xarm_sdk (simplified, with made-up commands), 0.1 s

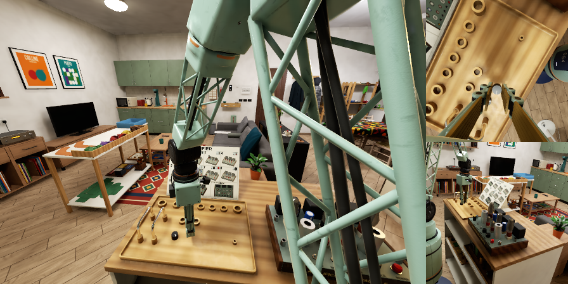R 531 143 956, 1 0 -100, -100 4 -1, 28. Base. Head -17 20. Camera 70 184 1485, 90 -27 -34, -29 -96 0
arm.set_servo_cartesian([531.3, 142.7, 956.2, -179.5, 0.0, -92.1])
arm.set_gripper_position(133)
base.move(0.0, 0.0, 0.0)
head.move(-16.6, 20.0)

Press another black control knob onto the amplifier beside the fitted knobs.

arm.set_servo_cartesian([504.5, 116.3, 989.9, -179.9, 0.1, -87.3])
arm.set_gripper_position(0)
base.move(0.1, 0.0, 0.0)
